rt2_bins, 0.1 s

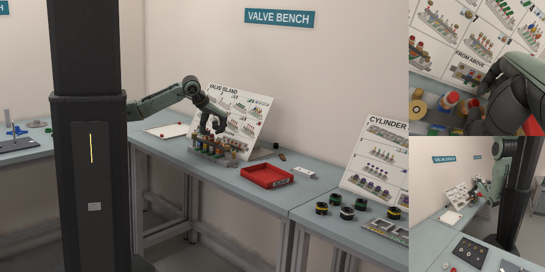R 62 -506 97, -1 2 -100, 24 -97 -2, 14, tips 22 33 129, 23 78 130, 8 54 82, -13 49 73. Base. Camera -1638 -74 666, 93 -21 -31, -22 -98 3

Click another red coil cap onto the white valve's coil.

0 129 128 132 128 128 127 223 128 128 128 128 128 128 128 128 130 128 128 129 128 128 128
